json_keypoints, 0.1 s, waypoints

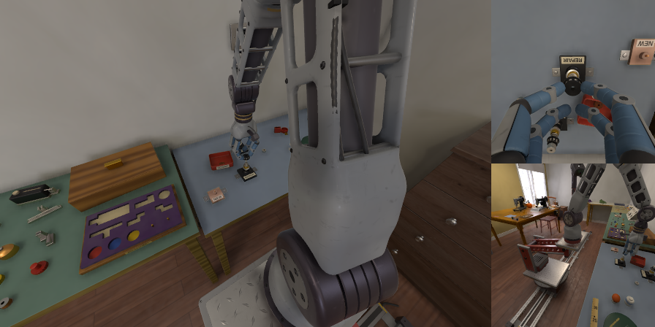R 744 -102 108, 0 0 -100, 0 100 0, 21, tips 18 -18 146, 18 19 147, -18 10 144, -18 -11 144. Base. Head -31 45. Camera 306 149 549, 61 -36 -71, -51 -86 0
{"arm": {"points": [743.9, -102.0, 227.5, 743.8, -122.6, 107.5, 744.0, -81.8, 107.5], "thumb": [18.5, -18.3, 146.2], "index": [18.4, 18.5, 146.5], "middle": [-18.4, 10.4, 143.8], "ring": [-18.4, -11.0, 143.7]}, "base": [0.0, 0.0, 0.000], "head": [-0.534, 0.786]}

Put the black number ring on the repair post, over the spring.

{"arm": {"points": [742.6, -103.5, 222.6, 743.3, -116.3, 102.6, 743.3, -90.5, 102.7], "thumb": [18.5, -12.5, 144.4], "index": [18.4, 9.7, 143.4], "middle": [-18.4, 10.1, 143.5], "ring": [-18.4, -10.3, 143.3]}, "base": [-0.1, -0.5, 0.000], "head": [-0.535, 0.784]}
